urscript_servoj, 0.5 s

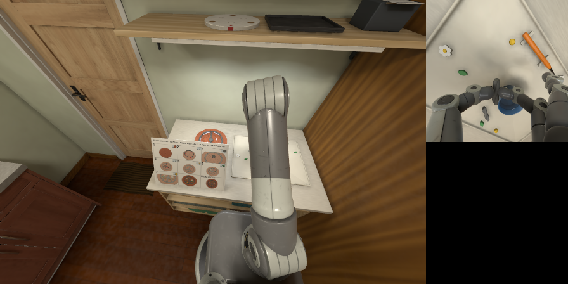R joints -17 41 -27 108 11 36 21, 604 -82 931, 8 -14 -99, 62 -77 16, 7, tips 0 -18 158, 30 100 174, 0 12 160, -30 100 174. Torso joints 838. Base. Camera 16 164 1702, 63 6 -77, 10 -100 0
servoj([-0.2985, 0.7191, -0.4781, 1.8790, 0.1926, 0.6230, 0.3744])
rq_move(243)
set_thumb([0.000, -0.018, 0.158])
set_index([0.030, 0.100, 0.174])
set_middle([0.000, 0.012, 0.160])
set_ring([-0.030, 0.100, 0.174])
set_torso([0.838])
set_base([0.000, 0.000, 0.0000])

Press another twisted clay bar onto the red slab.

servoj([-0.6178, 0.8844, -0.6252, 1.6674, 0.2089, 0.9123, 0.8965])
rq_move(255)
set_thumb([0.000, -0.014, 0.156])
set_middle([0.000, 0.007, 0.157])
set_ring([-0.030, 0.101, 0.174])
set_base([0.000, 0.000, 0.0001])
